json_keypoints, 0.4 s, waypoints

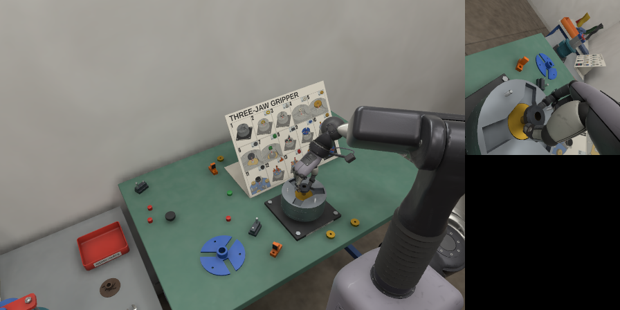R 463 -176 965, 0 0 -100, -1 100 0, 18, tips 13 19 104, 12 61 105, 5 38 53, -8 37 47. Base. Camera -87 348 1721, 68 -35 -64, -49 -87 -5
{"arm": {"points": [462.7, -175.7, 1084.9, 463.1, -194.5, 964.9, 462.8, -156.6, 964.9], "thumb": [13.4, 18.6, 104.2], "index": [12.5, 60.5, 105.1], "middle": [5.2, 37.7, 52.5], "ring": [-8.4, 36.6, 46.9]}, "base": [0.0, 0.0, 0.000]}

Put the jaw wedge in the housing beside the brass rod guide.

{"arm": {"points": [456.8, -178.2, 1080.6, 460.5, -189.1, 960.6, 460.4, -166.5, 960.7], "thumb": [13.8, 30.7, 101.3], "index": [14.5, 47.3, 102.3], "middle": [5.2, 37.2, 53.2], "ring": [-8.4, 36.7, 47.0]}, "base": [-0.1, 0.0, -0.001]}
